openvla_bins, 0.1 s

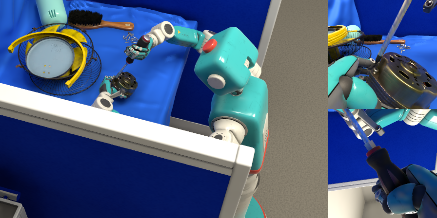R -113 -177 1654, -84 -4 -54, 21 90 -39, 0, tips 10 32 77, 14 32 80, 3 25 76, -8 31 78, -18 31 71. L -148 -76 1785, 56 -6 83, 54 79 -30, 63, tips 10 15 78, 14 -66 83, 2 -67 83, -8 -67 80, -18 -62 70. Camera 1457, 4 -58 -81

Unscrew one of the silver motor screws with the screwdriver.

128 127 128 126 130 130 1 128 128 128 128 128 128 128 128 128 128 128 128 128 128 128 128 128 128 128 128 128 227 128 128 128 128 128 128 128 128 128 128 128 128 128 128 128
